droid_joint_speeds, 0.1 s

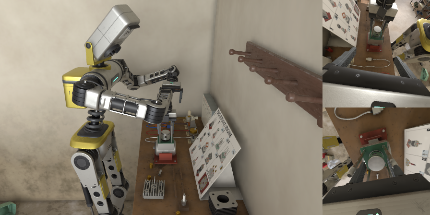R joints 77 2 -95 93 -103 85 -7, 350 77 150, 1 1 -100, 99 16 1, 62. L joints 2 55 12 108 -72 98 -68, 346 286 251, 0 -77 -64, -100 0 0, 110. Torso joints 481. Base. Camera 522 -1214 830, -14 91 -38, 99 15 1

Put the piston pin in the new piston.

[0.15, 0.01, 0.14, 0.09, 0.15, 0.15, 0.03, 0.44, 0.00, 0.00, 0.00, 0.00, 0.00, 0.00, 0.00, 0.00, 0.000, 0.000, 0.000, 0.00]
